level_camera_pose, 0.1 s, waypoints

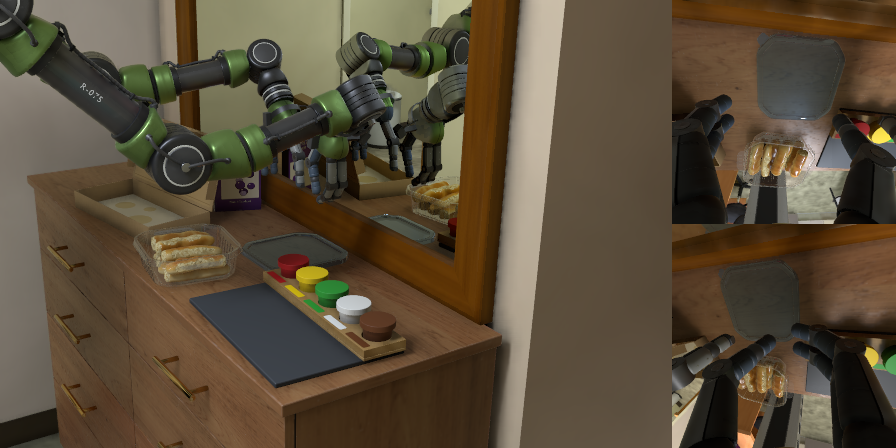R -19 522 1644, -13 97 19, 53 23 -81, 17, tips 0 -18 146, 12 16 147, -12 17 146. L -98 523 1762, 3 100 -4, 54 -5 -84, 111, tips 0 64 146, 12 -64 147, -12 -64 147. Base. Camera 1588, 1 34 94, 100 -2 0
R495631661487597519553523419017t500500500i500500500m500500500 L475631691503600496554495416111t500500500i500500500m500500500 B500500500

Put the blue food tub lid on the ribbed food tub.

R495638661487597519553523419018 L475638691503600495554494416112m500500501
